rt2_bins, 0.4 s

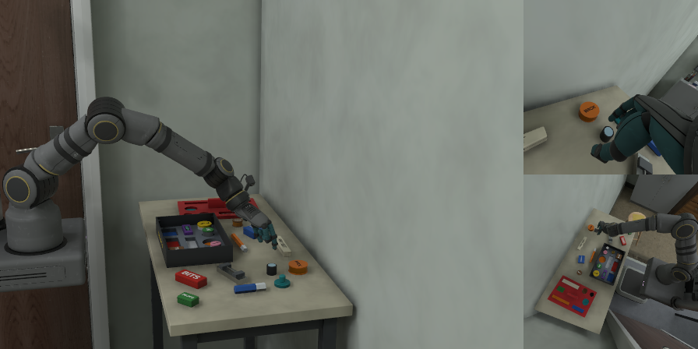R 628 -111 73, 33 13 -94, 39 -92 1, 30, tips 12 10 104, 12 68 105, 5 36 62. Base. Camera 222 -1632 703, 24 93 -28, 97 -24 1

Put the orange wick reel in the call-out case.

0 168 109 113 131 122 146 161 128 128 128 128 128 128 128 128 128 128 128 128
